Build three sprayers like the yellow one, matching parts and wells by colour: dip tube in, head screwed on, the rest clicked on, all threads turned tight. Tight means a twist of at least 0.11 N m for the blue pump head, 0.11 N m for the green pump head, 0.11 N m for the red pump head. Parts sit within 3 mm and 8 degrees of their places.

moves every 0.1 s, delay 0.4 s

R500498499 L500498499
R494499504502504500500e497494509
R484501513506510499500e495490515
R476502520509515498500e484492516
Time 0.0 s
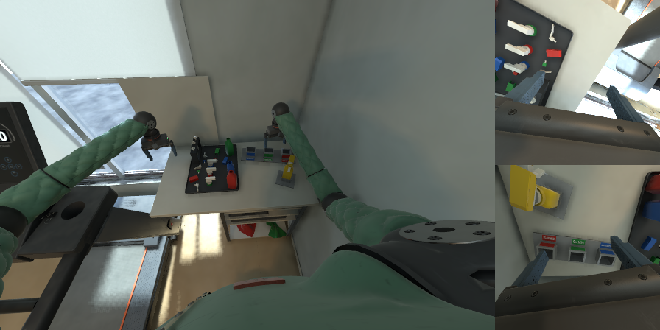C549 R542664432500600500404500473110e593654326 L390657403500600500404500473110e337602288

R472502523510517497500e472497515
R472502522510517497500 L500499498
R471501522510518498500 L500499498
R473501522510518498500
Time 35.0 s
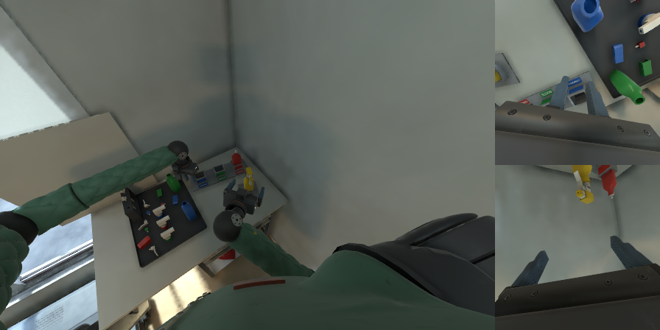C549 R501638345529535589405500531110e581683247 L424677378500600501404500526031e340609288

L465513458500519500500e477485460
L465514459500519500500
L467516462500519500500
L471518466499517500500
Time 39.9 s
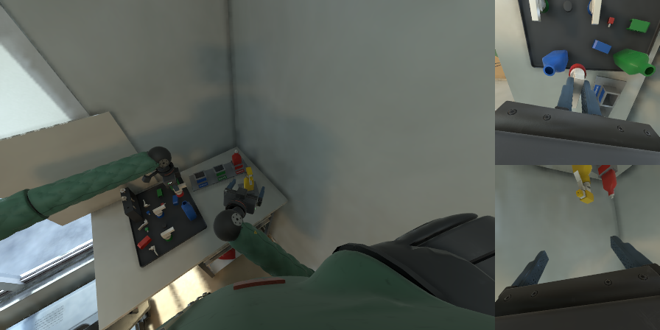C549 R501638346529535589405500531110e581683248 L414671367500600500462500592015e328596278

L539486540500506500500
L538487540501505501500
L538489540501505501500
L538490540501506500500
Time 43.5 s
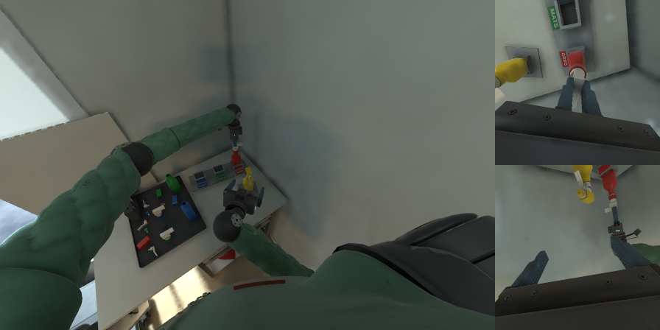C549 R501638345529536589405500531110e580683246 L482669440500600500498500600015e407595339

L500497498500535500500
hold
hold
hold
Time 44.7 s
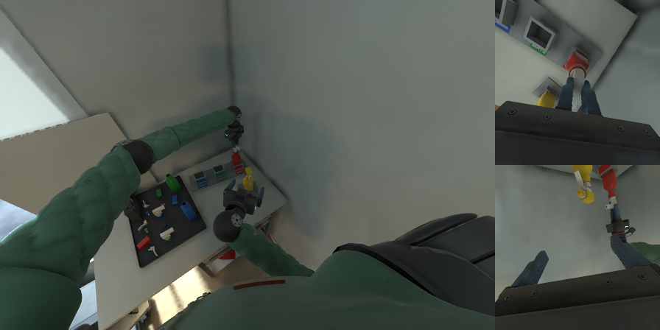C549 R501638345529536589405500531110e580683246 L482672441500600500570500571015e408593340

L499499499500538500500
L499499499500542500500
L499499498500534500537
L499499498500518500500
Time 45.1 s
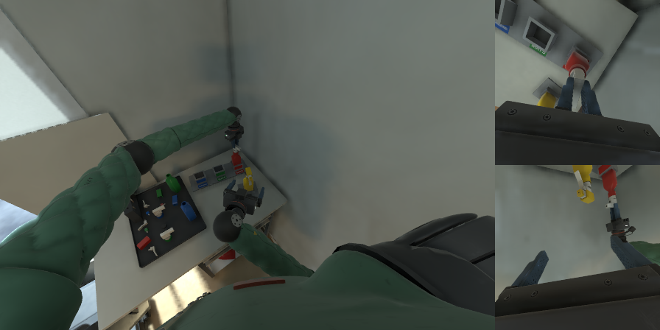C549 R501638345529536589405500531110e580683246 L482673441500600500573500568015e408593341

hold
hold
hold
hold
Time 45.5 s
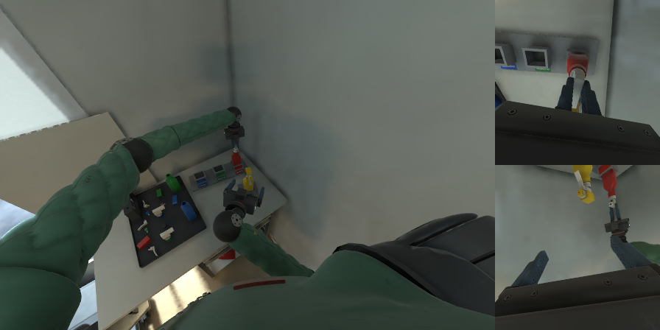C549 R501638345529536589405500531110e580683247 L482673441500600500597500522015e408592341

hold
hold
hold
hold
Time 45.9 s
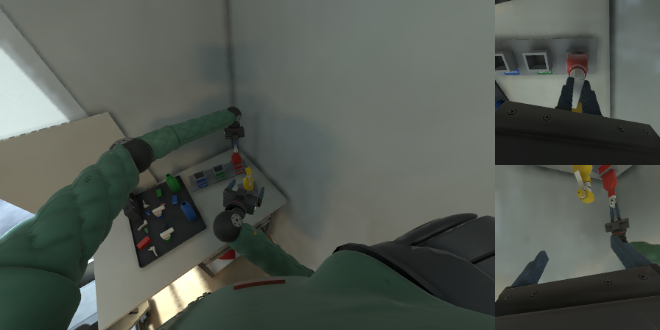C549 R501638345529536589405500531110e580683247 L482673441500600500598500518015e407592341

L500498498500489500540e508500502
L500498498500468500540
L499498499501451500535
L499499499501445500500e508508499
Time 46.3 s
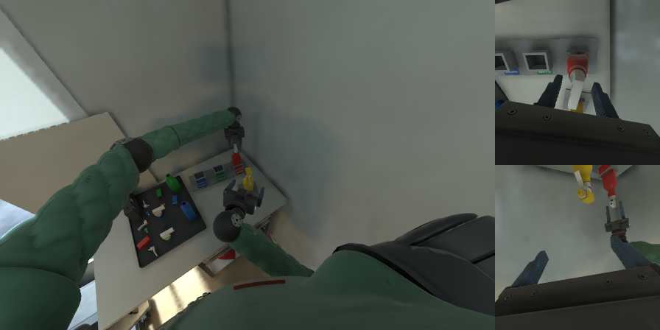C549 R501638345529536589405500531110e580683246 L482673440500600500598500518052e408592341

L499499498500444500500
L500497499500444500500
L500498498500444500500e509508499
L500498498500445500500
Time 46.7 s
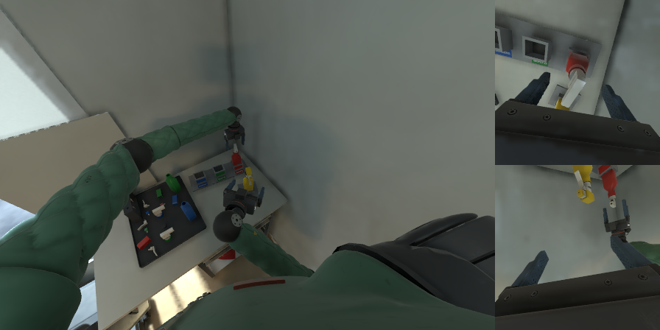C549 R501638345529536589405500531110e580683246 L482673440500600500585500553092e408592341

L499499498500445500500
L499499498500444500500e509509498
L499498499501445500500
L499498499501444500500
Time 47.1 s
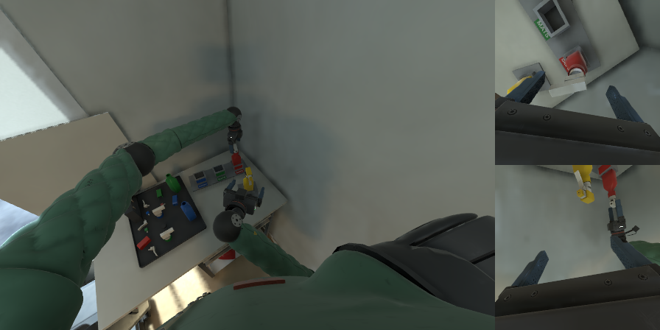C549 R501638345529536589405500531110e580683246 L482673441500600500522500598108e408595340

L500499498500444500460e510509498
L499498498500445500460
L499498499500444500460
L499499498500444500460e510510498
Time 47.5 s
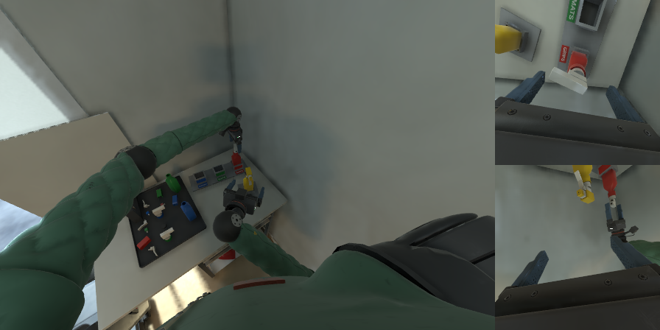C549 R501638345529536589405500531110e580683246 L482673441500600500447500585108e409598339

L499498498501457500460
L499497499501477500460
L499498498500505500480
L499499498500532500500
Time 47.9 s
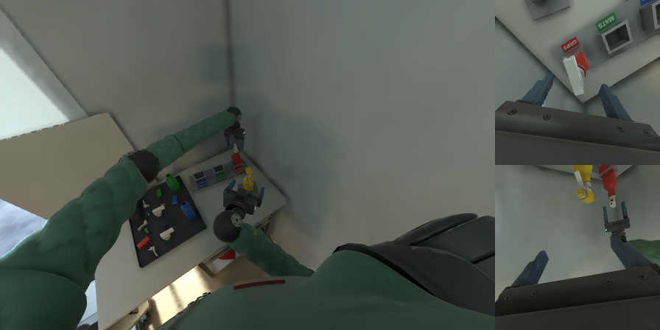C549 R501638345529536589405500531110e580683246 L482673441500600500402500521070e410603337

L499499498500549500500e504490505
L499499499500556500495
L499499499500556500500
L499499499500556500500
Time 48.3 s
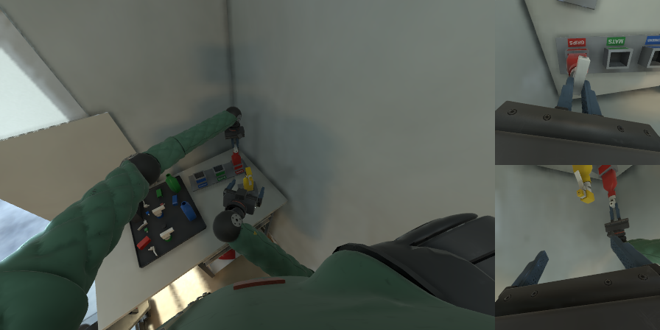C549 R501638345529536589405500531110e580683247 L482673440500600500401500487015e410604337

L499499498500555500500e506490507
L499499498500556501500
L499499498500555501500
L499499498500555501500
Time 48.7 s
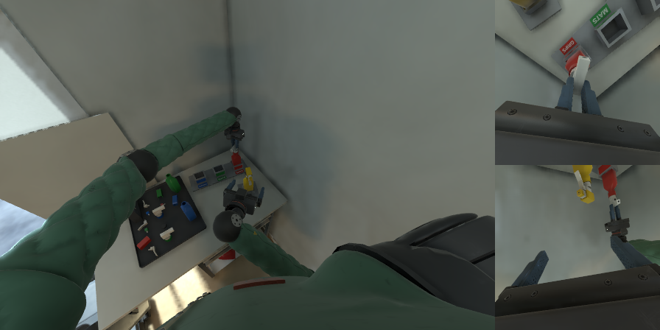C549 R500638345529536589405500531110e580683247 L482673441500600500418500557015e409601338

L499499499500556501500e507491504
L499499499500557501500
L499499499500556501500
L499499498500555500500
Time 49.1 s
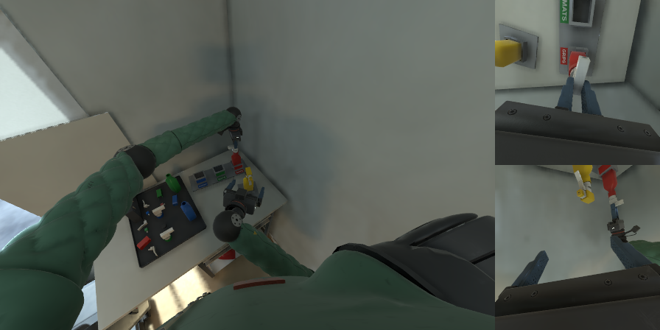C549 R501638345529536589405500531110e580683247 L482673441500600500481500598015e408597339

L499499499500556500500e506492503
L499499499501555500500
L499499499501544501537
L499499499501522501500
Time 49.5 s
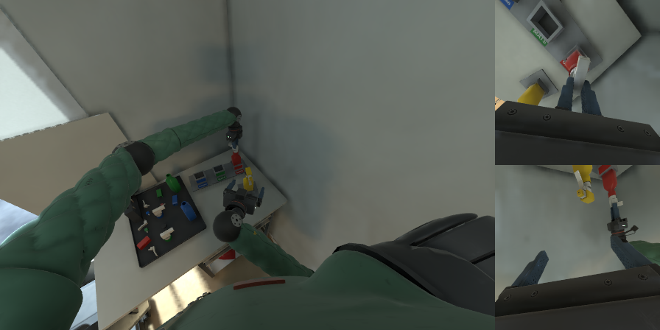C549 R500638345529536589405500531110e580683247 L482673441500600500556500583015e408594340

hold
hold
hold
hold
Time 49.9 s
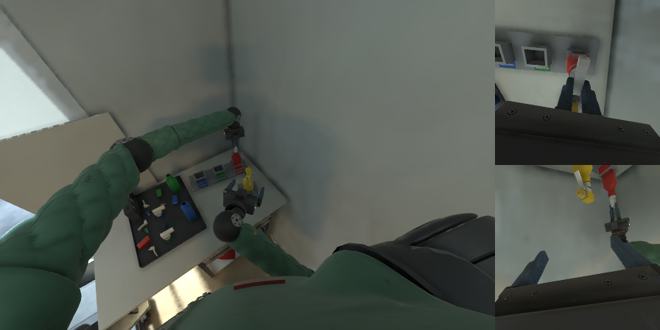C549 R501638345529536589405500531110e580683247 L482673441500600500597500523017e408591341

L500497498500488500540
L500498498500468499540
L500498498500452499540e508507500
L499499498500445500540
